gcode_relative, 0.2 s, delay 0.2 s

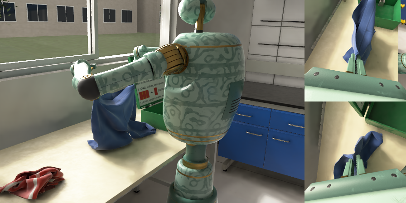R 493 -131 298, 25 0 -97, -80 -56 -20, 9. L 488 176 300, 17 -64 -75, -99 -10 -14, 4. Base. Camera -569 1223 684, 54 -80 -27, -82 -57 3

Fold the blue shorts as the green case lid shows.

T1 G91 G1 X-0.2 Y0.2 Z17.9 A0.0 B0.0 C0.0 S5.3
T2 G91 G1 X-0.5 Y0.0 Z17.8 A0.0 B0.0 C0.0 S3.2
